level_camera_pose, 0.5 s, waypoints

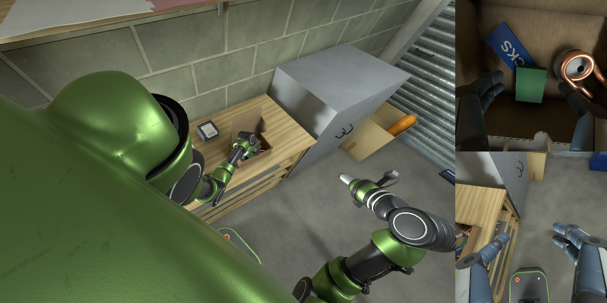R 438 520 190, 46 77 45, 70 0 -72, 70, tips 0 -44 145, 12 43 147, -12 43 147. L 145 892 546, -6 100 3, 88 4 47, 89, tips 0 54 145, 12 -52 147, -12 -52 147. Base. Head 46 57. Camera 925, 0 84 54, 100 0 0
R610630298546577545570500428070t500500500i500500500m500500500 L536723387494600503588504547089t500500500i500500500m500500500 B500500500 E500500

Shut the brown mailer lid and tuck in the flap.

L538700383494600504594505534090 E499500
